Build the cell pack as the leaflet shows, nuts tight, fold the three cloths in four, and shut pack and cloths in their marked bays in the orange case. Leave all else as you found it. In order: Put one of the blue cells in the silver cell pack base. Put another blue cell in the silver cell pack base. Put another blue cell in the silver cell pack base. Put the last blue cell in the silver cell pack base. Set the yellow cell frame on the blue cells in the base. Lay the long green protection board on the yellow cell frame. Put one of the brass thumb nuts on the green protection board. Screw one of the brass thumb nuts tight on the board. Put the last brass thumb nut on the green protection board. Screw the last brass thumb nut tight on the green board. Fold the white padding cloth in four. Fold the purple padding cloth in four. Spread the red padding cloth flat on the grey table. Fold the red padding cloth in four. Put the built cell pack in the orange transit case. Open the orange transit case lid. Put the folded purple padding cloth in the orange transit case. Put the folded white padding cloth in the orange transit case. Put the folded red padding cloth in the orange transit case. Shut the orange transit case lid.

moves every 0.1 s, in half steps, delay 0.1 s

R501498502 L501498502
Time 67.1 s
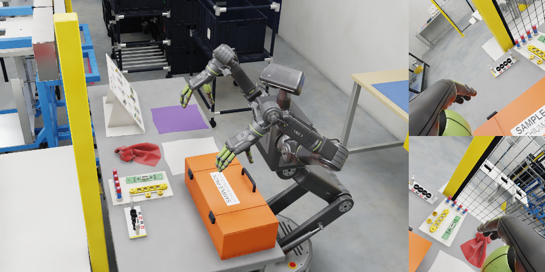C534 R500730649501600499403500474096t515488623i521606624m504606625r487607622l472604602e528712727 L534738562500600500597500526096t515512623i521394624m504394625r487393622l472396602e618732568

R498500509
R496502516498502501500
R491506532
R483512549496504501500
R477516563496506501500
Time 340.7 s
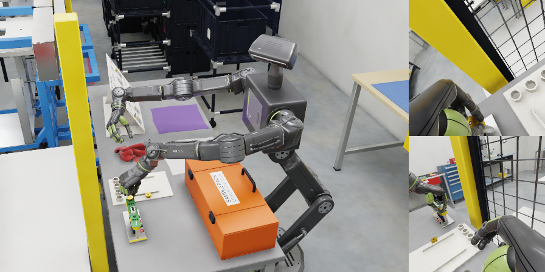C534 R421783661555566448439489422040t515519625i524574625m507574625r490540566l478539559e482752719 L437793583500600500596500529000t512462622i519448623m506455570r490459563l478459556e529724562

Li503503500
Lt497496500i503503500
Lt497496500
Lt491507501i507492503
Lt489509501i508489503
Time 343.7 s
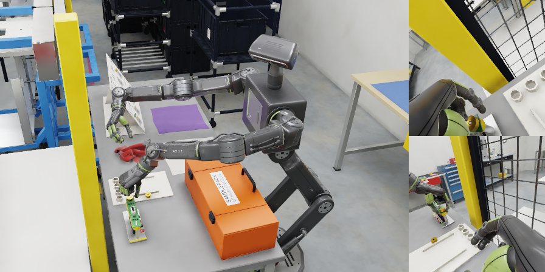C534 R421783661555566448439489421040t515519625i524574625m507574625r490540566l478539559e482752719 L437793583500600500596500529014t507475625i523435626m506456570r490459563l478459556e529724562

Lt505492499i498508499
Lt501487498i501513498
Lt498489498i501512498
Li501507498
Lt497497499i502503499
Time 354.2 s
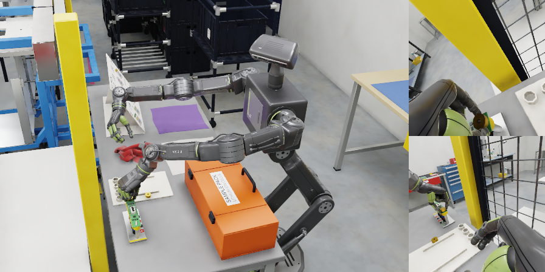C534 R422783661554566448439488422040t515519625i524574625m507574625r490540566l478539559e482751719 L436794578499600500591501541009t515471624i515438624m507455563r490457556l478459551e528725563

L504518499500510500500
L504518499499510498500
L504518499499510498500
L504518501499510498500
L504518501500510500500
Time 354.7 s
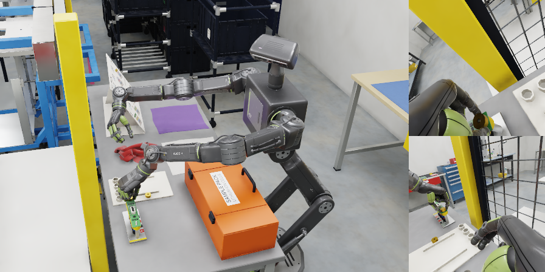C534 R422783661554566448439488422040t515519625i524574625m507574625r490540566l478539559e482751719 L436794578499600500594501534009t517471624i515438624m507455563r490457556l478459551e529726561

L504520501500510500500t500470488i505527488
L504520501499510498500
L504518501499510498500
L504518501499510498500
L502520501499510498500t498470488
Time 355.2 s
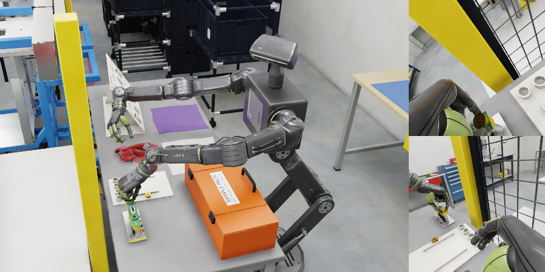C534 R422783661554566448439488422040t515519625i524574625m507574625r490540566l478539559e482751719 L436794578499600500597501526009t518470624i516438625m507455563r490457556l478459551e530726560

L504518501499510498500
L504518501500510500500t500470488
hold
L504520501
hold
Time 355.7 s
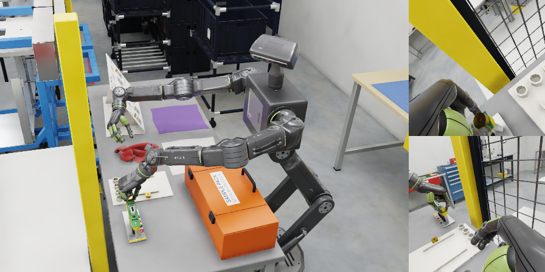C534 R422783661554566448439488422040t515519625i524574625m507574625r490540566l478539559e482751719 L436794578499600500598501519009t520470624i516438625m507455563r490457556l478459551e531727559

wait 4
L503518503
hold
hold
L505518503499502498500
L505518503499506498500
L505520503499508498500
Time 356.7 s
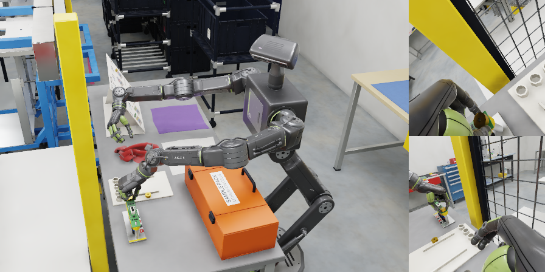C534 R422783661554566448439488422040t515519625i524574625m507574625r490540566l478539559e482751719 L436794578499600500598501519008t520470624i516438625m507455563r490457556l478459551e531727559

L505520503499508498500t498471488
L505518503499510498500
L505520503499510498500
L505520503499510498500
L505520503499510498500t496471489
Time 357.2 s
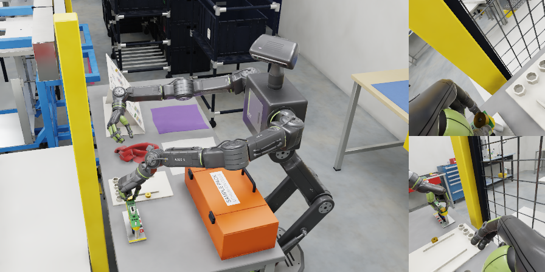C534 R422783661554566448439488422040t515519625i524574625m507574625r490540566l478539559e482751719 L436794577499600500599501512008t521470624i515438625m507455563r490457556l478459551e532728558

L505520503499508498500
L505520503499506498500
hold
L507520502499504498500
Lt494471489i505528488
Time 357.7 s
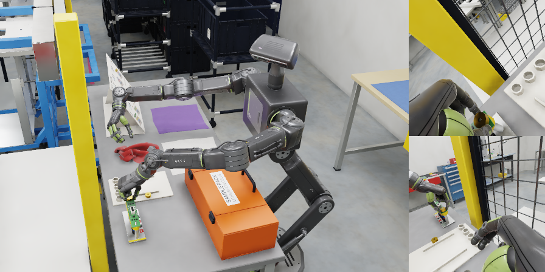C534 R422783661554566448439488422040t515519625i524574625m507574625r490540566l478539559e482751719 L436794578499600500600501507008t522470624i515438625m507455563r490457556l478459551e532729558

L505520503499504498500
L505520503499504498500
hold
hold
hold
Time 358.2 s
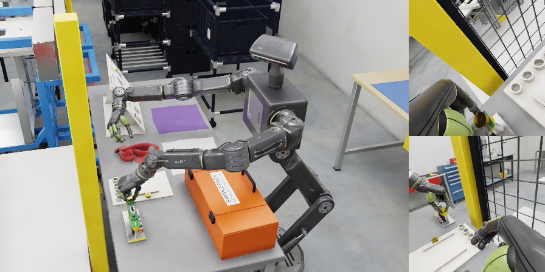C534 R422783661554566448439488422040t515519625i524574625m507574625r490540566l478539559e482751719 L436794577499600500600501505008t520470624i515437625m507455563r490457556l478459551e532729558

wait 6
Lt498464483i507535481
L505518503t498462482i507537480
hold
hold
L507518504499504498500
L507516502499508498500
L505516503499508498500
L505518503499508498500
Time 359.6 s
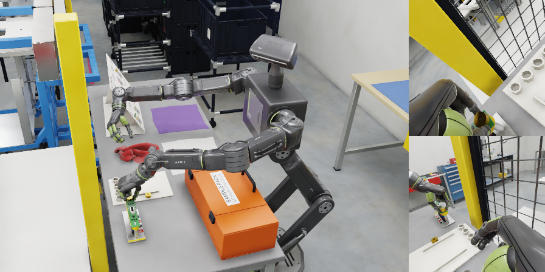C534 R422783661555566448439488422040t515519625i524574625m507574625r490540566l478539559e482751719 L436794577499600500600501502008t520470624i515437625m507455563r490457556l478459551e533729557

L507518504499510498500
L507518504499510498500
L505518503499510498500
L507518502499508498500
hold
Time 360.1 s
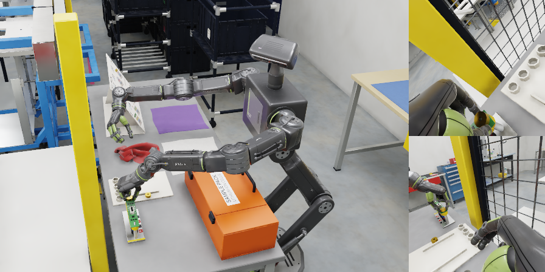C534 R422783661555566448439488422040t515519625i524574625m507574625r490540566l478539559e482751719 L436794577499600500600501496008t521470624i515437625m507455563r490457556l478459551e533731557

L507518504499506498500
Lt495463482i508537479
L507518502499504498500
L502498501500500500500
hold
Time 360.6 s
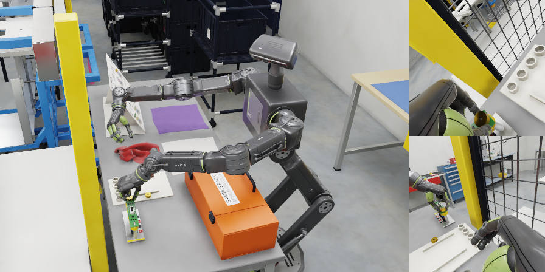C534 R422783661555566448439488422040t515519625i524574625m507574625r490540566l478539559e482751719 L436794577499600500600501493008t521469624i515437625m507455563r490457556l478459551e533731557

hold
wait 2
Lt497473489i505528487
Lt498492498i501509498
Lt500501500i500499500
Lt500503500i500497500
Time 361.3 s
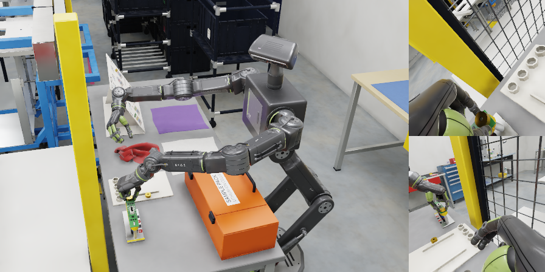C534 R421783661555566448439489422040t515519625i524574625m507574625r490540566l478539559e482752719 L436794577499600500600501494009t521470624i515437625m507455563r490457556l478459551e533731557

L502500501t500506500i500495500m500500501
Lt497509500i500491500m500502504r500500503l501502503
Lt495509500i500491500m500502507r500501504l501502505
Lt495504500i500497500m500501507r500502507l500501504
Lt497500500m500499506l500500502
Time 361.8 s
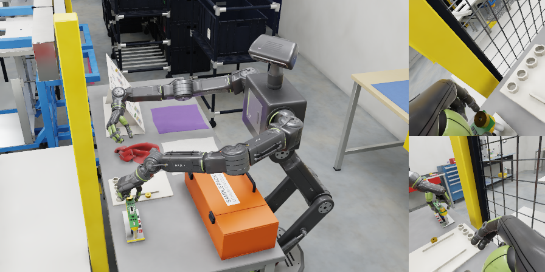C534 R421783661555566448439489422040t515519625i524574625m507574625r490540566l478539559e482752719 L436794577499600500600501494023t517480624i515427625m507457568r490458559l479461555e533731556

Lm500499504r500500503l500500502
Lr500500502
Lm500500502r500500502l500500502
Ll500500502
Lr500501501
Lr500501501
L502496501l501500501
L502490501
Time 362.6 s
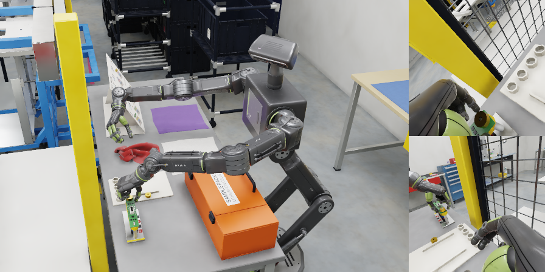C534 R421783661555566448439489422040t515519625i524574625m507574625r490540566l478539559e482752719 L436794577499600500600501494022t516479624i515428625m507457574r490460566l478461559e533731556

L502480501
L502468501
L503462503500498500500
L507468510500496500500
L512478517500492500500
